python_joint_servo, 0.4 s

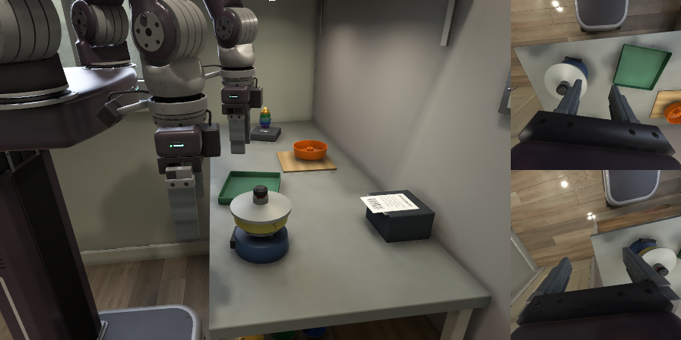R joints 29 16 28 122 0 13 -29, 302 -323 207, 0 0 -100, 0 100 0, 94. L joints -38 38 13 99 -1 31 25, 382 -64 205, 0 1 -100, 23 97 1, 51. Torso joints 756. Base. Camera 362 -721 437, 7 91 -41, 100 -8 -2
right.servo_j([0.505, 0.286, 0.494, 2.137, -0.002, 0.224, -0.503])
right.gripper.move(0.094)
left.servo_j([-0.669, 0.661, 0.224, 1.728, -0.013, 0.534, 0.444])
left.gripper.move(0.051)
torso.move(0.756)
base.move(0.000, 0.000, 0.000)

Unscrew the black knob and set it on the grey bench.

right.servo_j([0.505, 0.284, 0.495, 2.139, -0.001, 0.224, -0.504])
left.servo_j([-0.751, 0.910, 0.139, 1.404, -0.005, 0.679, 0.258])
